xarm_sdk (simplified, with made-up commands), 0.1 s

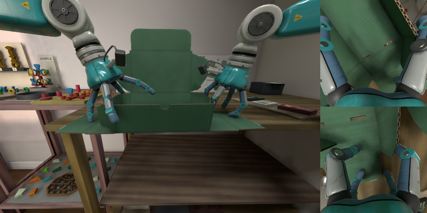R 503 -192 24, 20 15 -97, 61 -79 0, 73, tips 0 -43 123, 43 0 123, 0 43 123, -41 0 122. L 450 100 37, 7 -38 -92, -99 -16 -1, 126, tips 0 91 111, 90 0 112, 0 -91 111, -90 0 111. Base. Head 0 17. Camera 170 0 129, 96 0 -29, 0 -100 0
right.set_servo_cartesian([502.9, -191.6, 24.1, 179.8, -14.4, 37.9])
right.set_gripper_position(490)
right.move_thumb(0.0, -43.1, 123.2)
right.move_index(42.7, 0.0, 123.4)
right.move_middle(0.0, 43.1, 123.3)
right.move_ring(-41.1, 0.0, 122.0)
left.set_servo_cartesian([450.1, 99.6, 37.5, -179.2, -22.9, -81.0])
left.set_gripper_position(850)
left.move_thumb(0.0, 90.6, 111.1)
left.move_index(90.1, 0.0, 111.6)
left.move_middle(0.0, -90.7, 111.3)
left.move_ring(-90.4, 0.0, 111.4)
base.move(0.0, 0.0, 0.0)
head.move(-0.1, 17.2)

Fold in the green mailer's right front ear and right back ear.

right.set_servo_cartesian([498.7, -186.2, 18.7, 180.4, -14.9, 46.8])
right.set_gripper_position(487)
right.move_thumb(0.0, -42.9, 123.2)
right.move_index(42.4, 0.0, 123.5)
right.move_middle(0.0, 43.5, 123.4)
right.move_ring(-44.4, 0.0, 123.7)
left.set_servo_cartesian([450.3, 99.0, 34.1, -179.4, -23.8, -80.9])
left.move_thumb(0.0, 90.9, 111.7)
left.move_index(90.4, 0.0, 111.6)
left.move_middle(0.0, -89.3, 112.4)
left.move_ring(-88.5, 0.0, 112.8)
